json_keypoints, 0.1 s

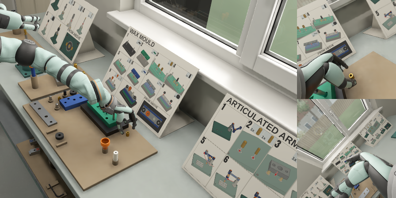R 352 100 502, 20 96 -17, 88 -26 -40, 81, tips 13 -10 103, 18 89 104, 3 90 105. L 667 107 43, 13 -32 -94, -92 -38 0, 23, tips 12 -15 104, 13 -64 105, 5 -37 63. Camera 419 -736 827, 28 76 -59, 95 -29 9
{"right": {"points": [328.1, -16.1, 522.5, 307.9, 112.5, 521.6, 396.5, 86.7, 481.5], "thumb": [12.6, -10.3, 103.3], "index": [17.8, 89.0, 104.3], "middle": [3.4, 89.6, 105.3]}, "left": {"points": [651.2, 144.7, 155.9, 646.7, 98.3, 43.2, 686.6, 114.8, 43.1], "thumb": [12.4, -14.7, 104.3], "index": [12.6, -64.2, 105.0], "middle": [5.0, -36.7, 62.8]}}

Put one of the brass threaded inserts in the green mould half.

{"right": {"points": [327.8, -15.9, 522.5, 307.6, 112.6, 521.6, 396.3, 86.9, 481.6]}, "left": {"points": [651.3, 144.9, 154.1, 646.9, 98.6, 41.4, 686.7, 115.0, 41.4], "thumb": [12.5, -16.5, 104.3], "index": [12.6, -62.7, 105.0]}}
